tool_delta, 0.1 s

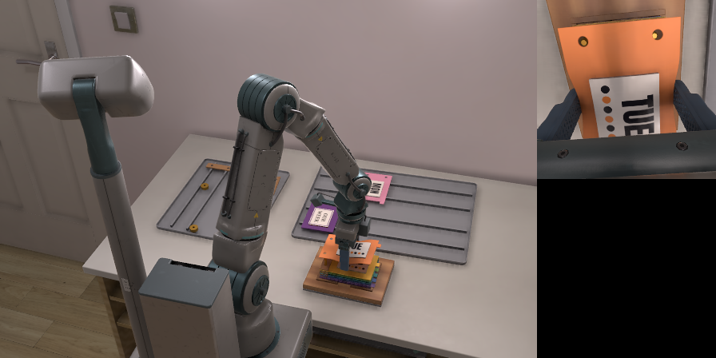R 125 1198 1299, -2 100 3, 35 -2 94, 87. Base. Camera 1285, -4 59 80, 100 6 0

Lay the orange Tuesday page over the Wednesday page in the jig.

R499499503500500500499 B500500500
